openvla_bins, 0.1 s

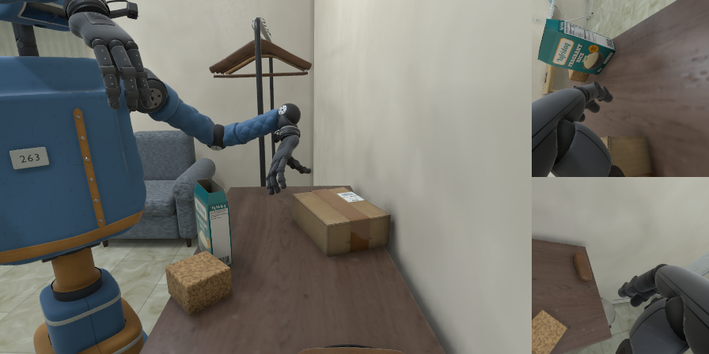R -227 -126 534, 3 96 28, 66 19 -73, 96, tips 17 -13 122, 29 106 124, 6 107 125, -18 107 121. L 84 20 967, 46 89 1, 63 -34 70, 96, tips 17 37 106, 32 -130 106, 6 -131 107, -21 -131 104. Camera 387, -4 -96 -28

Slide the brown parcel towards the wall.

128 128 128 128 128 128 255 128 128 128 128 128 128 128 128 128 128 128 128 130 133 116 128 128 128 255 128 128 128 128 128 128 128 128 128 128 128 128
